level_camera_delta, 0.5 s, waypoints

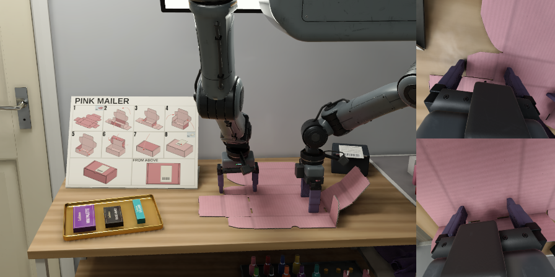R 297 640 1327, 0 100 0, -3 0 100, 93. L 91 638 1419, 3 97 26, 100 -4 2, 94. Base. Camera 655, 0 32 95, 100 0 0

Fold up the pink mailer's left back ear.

R500509496500500500501 L509496500500500500499 B500500500
